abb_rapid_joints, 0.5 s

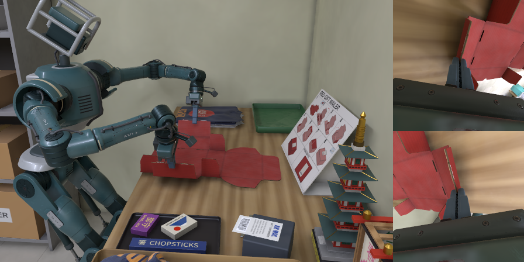R joints 76 50 -69 89 100 -87 35, 507 -212 102, -1 40 -92, 3 -92 -40, 2. L joints 89 58 -88 93 109 -77 36, 492 237 101, 2 -41 -91, 4 -91 41, 2. Torso joints 309. Base. Camera 808 -1247 617, -19 92 -35, 98 20 -1
T_ROB_R: MoveAbsJ [76.5,50.0,-68.7,88.7,100.2,-86.7,35.4], vmax, fine, tool0;
T_ROB_R: g_MoveTo 1.8;
T_ROB_L: MoveAbsJ [89.2,57.6,-87.6,93.3,108.8,-77.0,36.4], vmax, fine, tool0;
T_ROB_L: g_MoveTo 1.7;
Set_torso [308.6];
Set_base [0.0,0.0,0.0];

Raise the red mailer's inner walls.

T_ROB_R: MoveAbsJ [87.8,36.3,-76.2,89.1,91.6,-98.2,50.9], vmax, fine, tool0;
T_ROB_R: g_MoveTo 0.3;
T_ROB_L: MoveAbsJ [98.4,42.4,-91.4,93.2,99.8,-89.6,53.4], vmax, fine, tool0;
T_ROB_L: g_MoveTo 0.0;
Set_torso [310.6];
Set_base [0.0,-0.1,0.0];
